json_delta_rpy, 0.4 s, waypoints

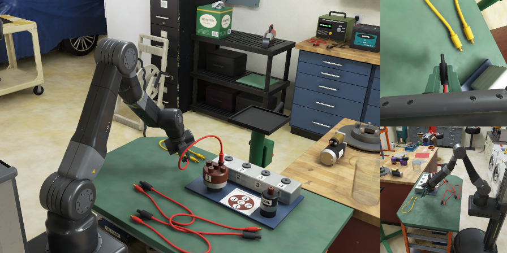R 642 39 59, 41 1 -91, 78 -52 34, 13. Base. Camera -503 -879 904, 71 56 -43, 63 -78 2

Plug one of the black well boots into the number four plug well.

{"arm": {"position": {"x": -36.8, "y": -104.9, "z": 89.6}, "rotation": {"roll": -15.9, "pitch": 0.8, "yaw": 22.5}, "grip": 0.00}}
